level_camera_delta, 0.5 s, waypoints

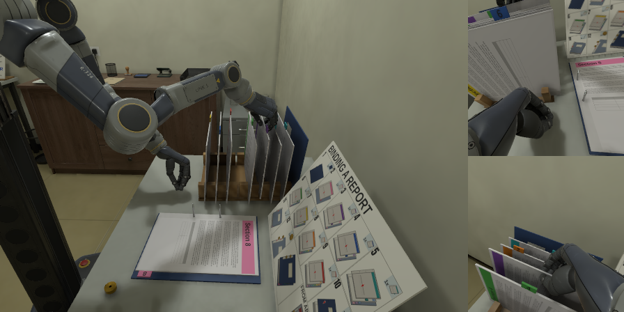R 98 330 843, 4 91 42, 100 -7 5, 0, tips 15 43 122, 20 56 125, 4 56 124, -13 55 121, -28 55 110. L -174 511 730, 4 92 -39, -94 -10 -34, 0, tips 15 -42 124, 22 -51 126, 4 -49 125, -12 -51 122, -28 -53 109. Base. Camera 561, 0 48 88, 100 -1 0

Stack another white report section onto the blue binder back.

R507419468499482507500t502519491i500487495m500495497r500499500l500499499 L500500500500500500501t501497500i500502499m500500500r500500500l500500500 B500500500
